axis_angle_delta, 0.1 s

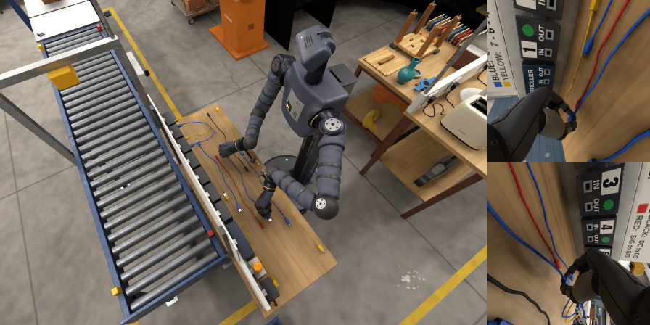R 487 -66 53, 12 -66 -74, 98 19 0, 4, tips 15 33 124, 17 59 125, 7 44 64, -10 42 57, -22 41 52. L 409 369 52, -12 65 -75, -98 -18 0, 4, tips 15 -34 124, 15 -61 126, 7 -45 64, -10 -42 57, -21 -41 52. Base. Camera 630 673 1227, -17 -46 -87, -93 37 -2

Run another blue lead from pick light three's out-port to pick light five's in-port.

right position: 0.0 0.1 0.3; rotation: -0.75 0.10 -0.65 0.1; gripper: 0.0; thumb: 0.1 0.8 -0.2; index: 0.1 -0.8 -0.2; middle: 0.0 0.0 0.0; ring: 0.0 0.0 0.0; little: 0.0 0.0 0.0
left position: 0.0 0.0 0.2; rotation: 0.58 0.80 0.15 0.2; gripper: 0.0; thumb: 0.1 -0.7 -0.2; index: 0.1 0.9 -0.2; middle: 0.0 0.0 0.0; ring: 0.0 0.0 0.0; little: 0.0 0.0 0.0
base: 0.0 0.0 0.0
